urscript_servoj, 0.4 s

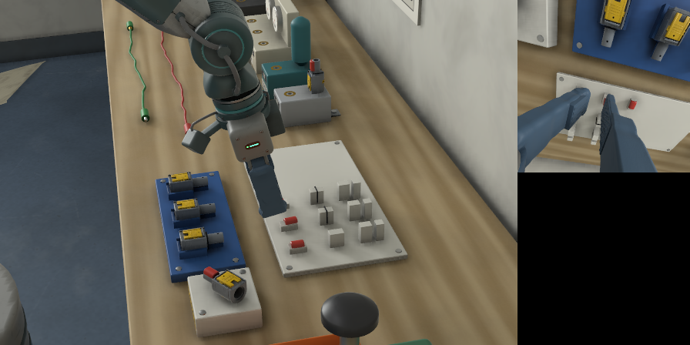R joints -12 13 118 3 36 1, 513 110 72, 21 8 -98, -15 99 5, 21. Torso joints 19. Base. Camera 525 -847 681, -2 86 -51, 100 0 -5
servoj([-0.2051, 0.2289, 2.0583, 0.0607, 0.6340, 0.0160])
rq_move(196)
set_torso([0.019])
set_base([0.000, 0.000, 0.0000])

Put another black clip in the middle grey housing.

servoj([-0.2226, 0.3165, 2.0065, 0.1585, 0.3718, -0.0543])
